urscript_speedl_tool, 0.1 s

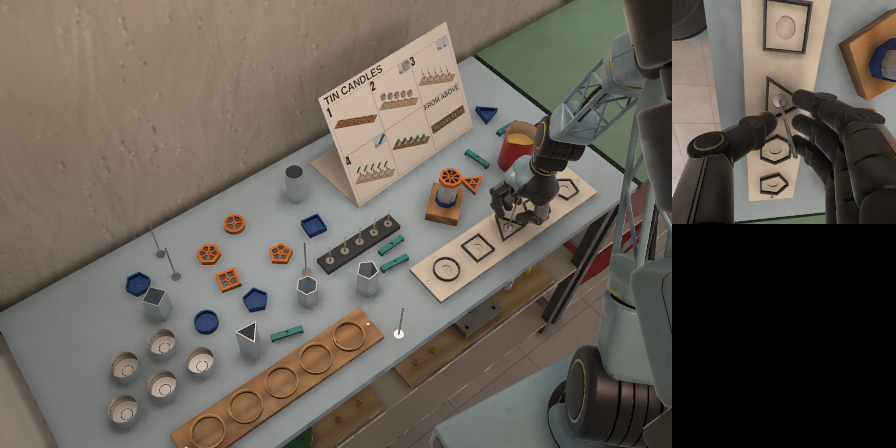R 422 1260 939, -9 99 10, -62 -13 77, 17, tips 0 -21 176, 30 19 178, 0 19 178, -30 19 178. Base. Camera 1349, 0 81 58, 100 0 0

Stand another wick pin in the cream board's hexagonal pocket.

speedl(in_tool([0.004, 0.009, -0.043, 0.00, 0.00, 0.00]), a=5)
rq_move(225)
set_thumb([0.000, -0.013, 0.004])
set_index([0.000, 0.000, 0.000])
set_middle([0.000, 0.000, 0.000])
set_ring([0.000, 0.000, 0.000])
set_base([0.000, 0.000, 0.00])
